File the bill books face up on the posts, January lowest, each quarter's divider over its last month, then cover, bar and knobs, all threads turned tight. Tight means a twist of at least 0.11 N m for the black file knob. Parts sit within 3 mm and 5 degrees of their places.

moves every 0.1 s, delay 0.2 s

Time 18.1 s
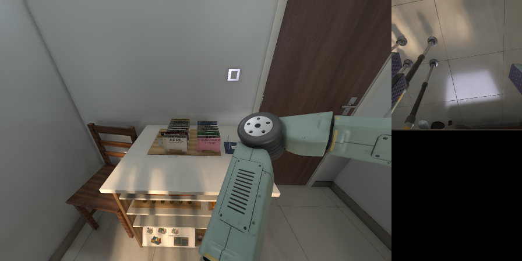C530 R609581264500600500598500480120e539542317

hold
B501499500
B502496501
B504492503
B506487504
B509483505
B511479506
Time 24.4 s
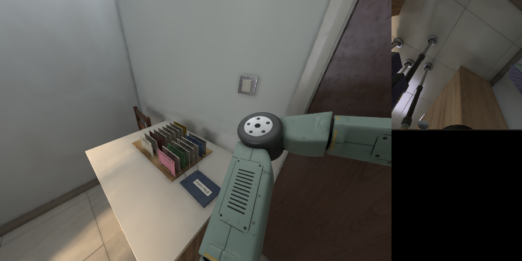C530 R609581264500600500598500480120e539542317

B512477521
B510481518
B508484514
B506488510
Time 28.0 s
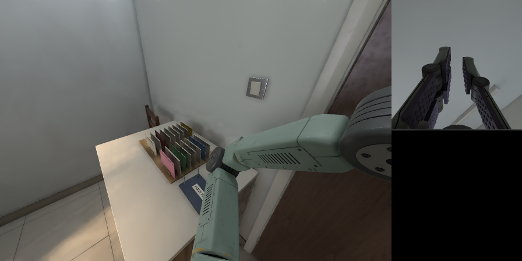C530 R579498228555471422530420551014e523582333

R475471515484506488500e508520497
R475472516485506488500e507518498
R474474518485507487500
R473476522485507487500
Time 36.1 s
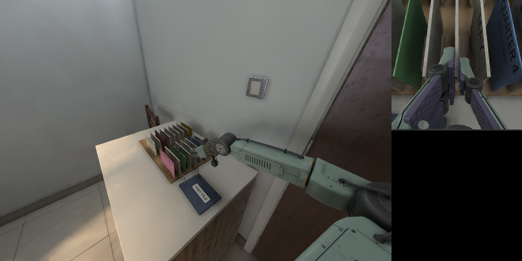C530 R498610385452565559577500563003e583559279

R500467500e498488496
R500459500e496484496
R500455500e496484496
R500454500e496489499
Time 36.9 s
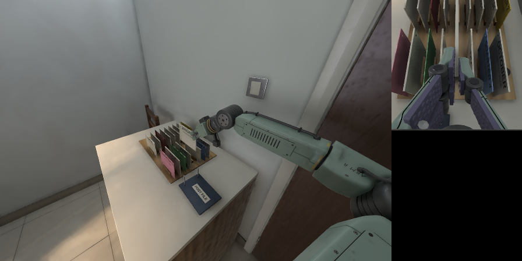C530 R498580385452566558578500563003e581553278

hold
R500500500
R500500499498500503500
R501500497493501509500
R503500494489501513500
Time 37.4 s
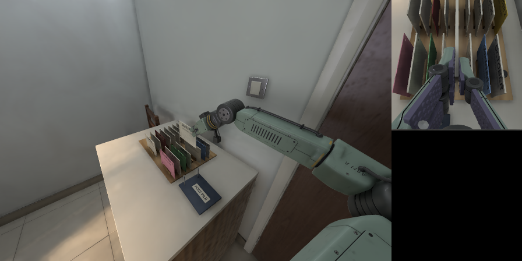C530 R498578385452566558577500563003e581553278

R505499490487501515500
R507499486487502515500
R508499482488502514500e509517489
R510501479488501514500e510518485
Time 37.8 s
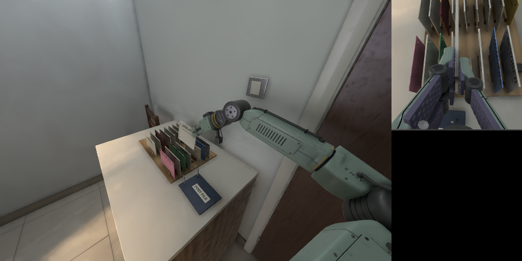C530 R500578382441564549576524560003e584562278

R512501477488501515500
R512502475487501515500
R513503473487501515500
R514505472487501514500
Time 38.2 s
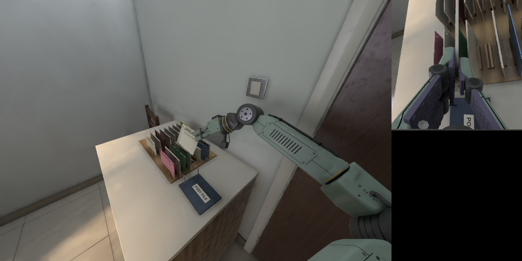C530 R504579373429558540570549552003e588571271

R515507472488501514500e508524474
R515508472487502515500
R514510471487502515500
R514512472487501515500
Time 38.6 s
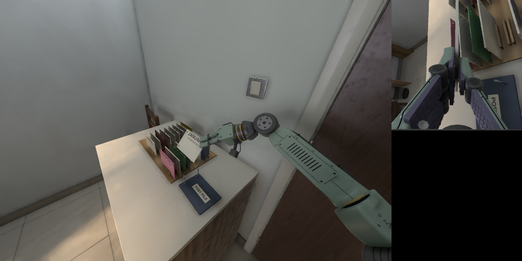C530 R510581361419549532558571539003e592581260

R514515473488500514500e500539476
R513518475487501514500e497544477
R512521477487501514500e495541477
R510524480487501515500e491543479
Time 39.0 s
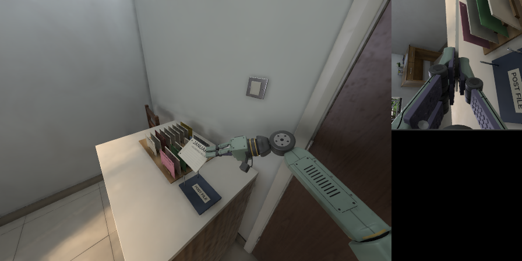C530 R516586350410536526542588524003e592597250

R509527483488501515500e487548481
R507532486488501514500e485545481
R506536489487501514500
R504534494489501512500
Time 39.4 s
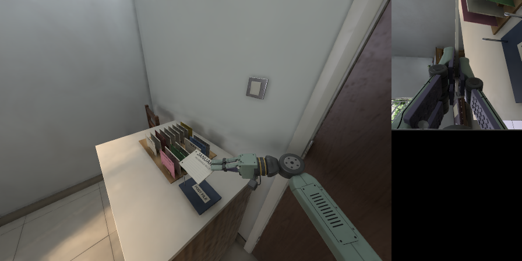C530 R520598341404518523519598504003e587615241

R502531497492501508500
R500521499496500504500
hold
R500502500
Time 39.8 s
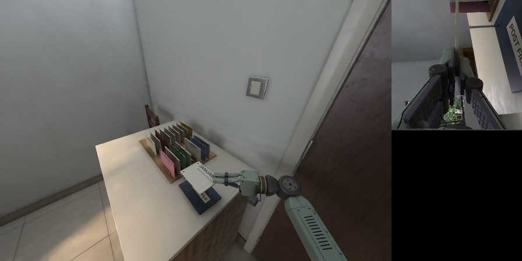C530 R521610339403508523507599492003e582626237

R500500500
hold
R500501500500501500500
R501504501e501498497
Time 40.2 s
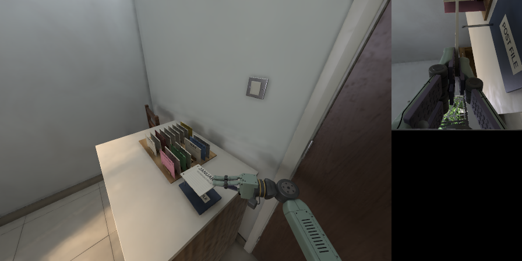C530 R521611339403508522506599492003e582626237

R501507501499501500500e500499498
R501508501
R500510500
R500513500499500499500
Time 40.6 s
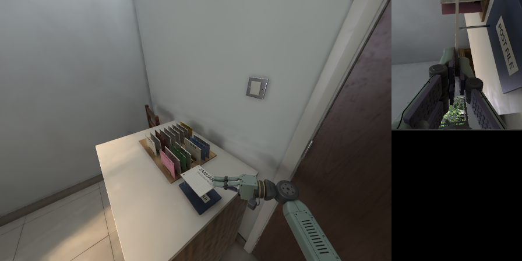C530 R521614339403508523506599491003e581627236

R500513500
hold
hold
hold
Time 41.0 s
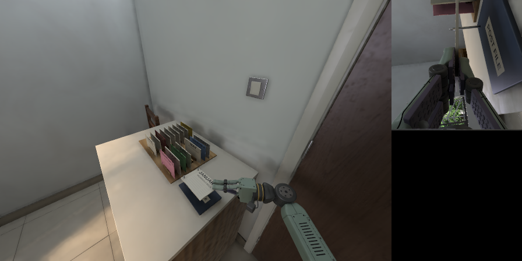C530 R521618339403509523507599490003e580628236

hold
R500510500498500499500
R500520501497500498500e500500499
R500523501497500498500e500501499
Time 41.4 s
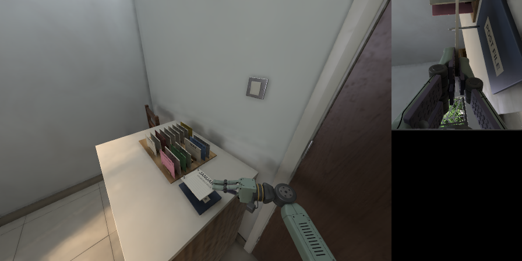C530 R521620339403510523508599489003e581628236

R500518501498500498510e500501499
R500510500499500498508
hold
hold
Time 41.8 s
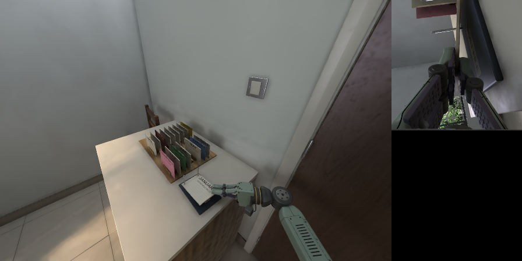C530 R521627339404514522511598486014e580628236

R501500500
R508499498
R515496497
R517490500502500498500
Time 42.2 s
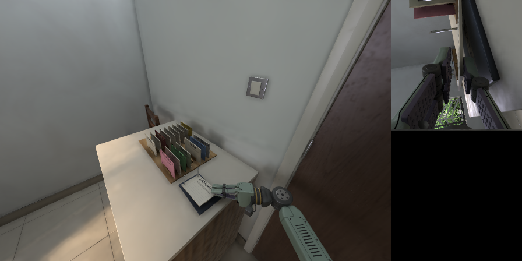C530 R523627339404514523511598486014e581628235

R511484505505499495500
R493476515509498490500e512480517
R474471523511498487500e514474527
R462467529513498486500e513472536
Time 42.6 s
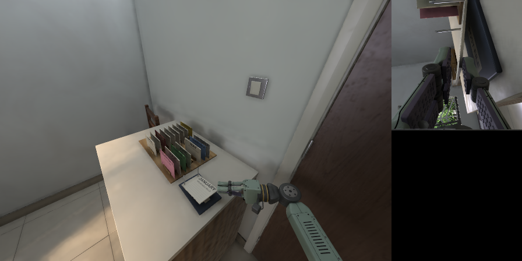C530 R526621341405520523518598492015e583623238

R459468529514498486500e510472539
R458469530514498486500e508469542
R459472529514498487500e505468542
R458473530514497487500e502466544
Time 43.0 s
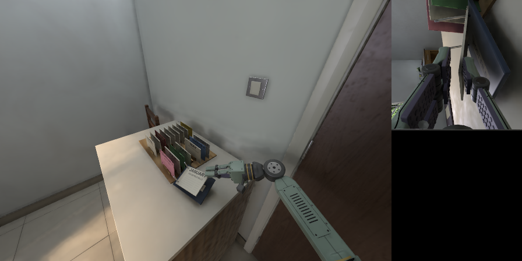C530 R511609353410536524539591511014e588611254

R458476530514497487500e498464545
R457478530514498486500
R458481530514498486500
R457484531514498487500e486462543
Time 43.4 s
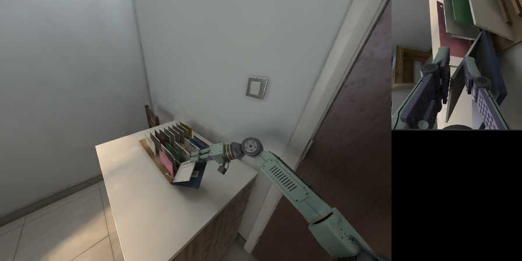C530 R496599366418549529556577529017e588594272

R458485531515497487500e482462542
R461488529515498487500e481464536
R463491529515498486500e477464535
R466495529514498486500e475465532
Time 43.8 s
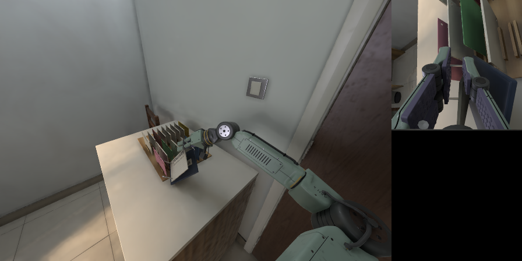C530 R479593378428559536569557545014e581578289

R466497529514498486500
R468501528514498486500
R469504527514498485500
R470507527514498485500e468474525
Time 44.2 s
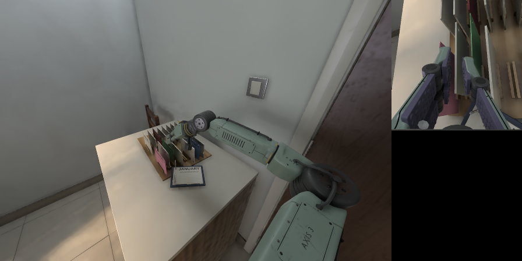C530 R465591390439564546576533556014e570565302

R473511525513498486500e469477521
R478515523512499488500
R482517519509499491500
R489512512505500495500
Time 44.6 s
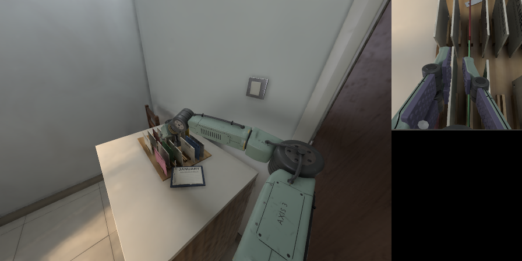C530 R453596401451566557578504562014e557557312

R496505505502500498500
hold
hold
R489495504500503500500
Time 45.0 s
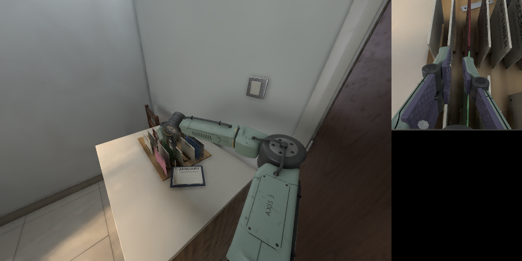C530 R451598403453566559578500563014e553557315

R478491509500505500500
R477497510500504500500
R487507510e485500509
R495508506500501500500
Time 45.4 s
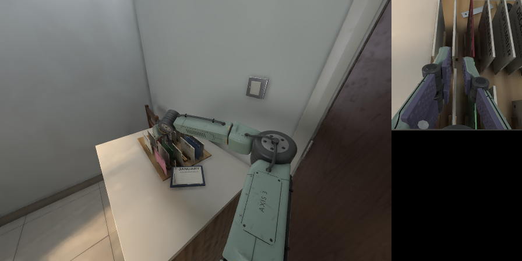C530 R444597407456566561581500559014e547555319

hold
hold
R500500500
R499502502
